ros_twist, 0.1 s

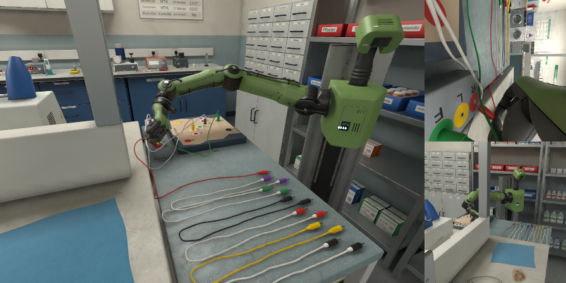R 526 -672 74, 66 -41 -63, 51 86 -2, 0, tips 18 41 105, 19 57 107, 7 45 63, -11 43 56. Base. Camera 1058 -207 411, -83 -34 -45, -38 93 1

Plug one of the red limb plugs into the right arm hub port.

twist: {linear: {x: -0.011, y: 0.009, z: 0.003}, angular: {x: -0.01, y: 0.00, z: 0.08}}
gripper: {position: 0.000}
thumb: {thumb_x: 0.000, thumb_y: 0.000, thumb_z: 0.000}
index: {index_x: 0.000, index_y: 0.000, index_z: 0.000}
middle: {middle_x: 0.000, middle_y: 0.000, middle_z: 0.000}
ring: {ring_x: 0.000, ring_y: 0.000, ring_z: 0.000}
cmd_vel: {linear: {x: 0.000, y: 0.000}, angular: {z: 0.00}}
